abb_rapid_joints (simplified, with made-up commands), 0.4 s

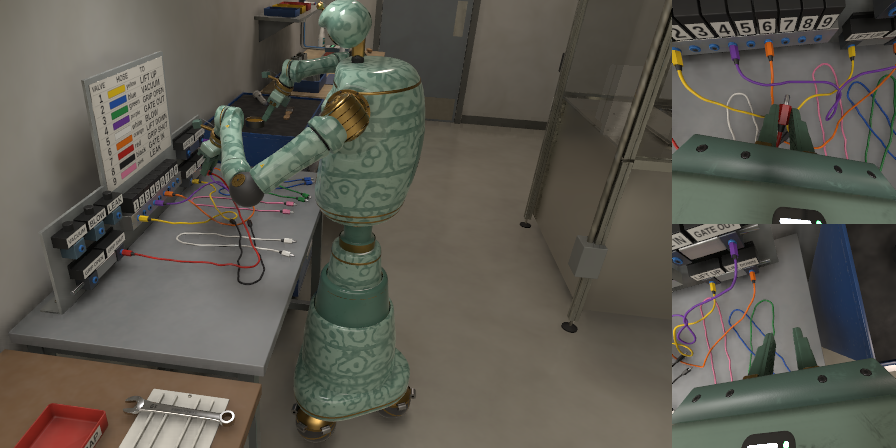R joints 107 87 -107 134 87 -80 75, 410 -363 254, 50 -1 -87, 0 -100 1, 26. L joints 53 25 -55 112 77 -116 82, 491 80 197, 45 -15 -88, -34 -94 -1, 16. Torso joints 421. Base. Camera -84 1515 827, 9 -88 -47, -99 -13 5
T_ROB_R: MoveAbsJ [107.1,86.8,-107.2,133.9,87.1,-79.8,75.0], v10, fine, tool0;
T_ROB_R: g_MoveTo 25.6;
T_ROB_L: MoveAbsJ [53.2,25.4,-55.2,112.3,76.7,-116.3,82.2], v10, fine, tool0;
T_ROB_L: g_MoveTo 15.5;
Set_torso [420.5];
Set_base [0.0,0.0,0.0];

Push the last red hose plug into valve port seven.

T_ROB_R: MoveAbsJ [107.1,86.9,-107.2,133.9,87.1,-79.7,74.9], v10, fine, tool0;
T_ROB_L: MoveAbsJ [54.0,10.4,-60.3,85.1,56.5,-105.0,87.7], v300, fine, tool0;
T_ROB_L: g_MoveTo 0.0;
Set_base [-0.1,-0.1,0.0];
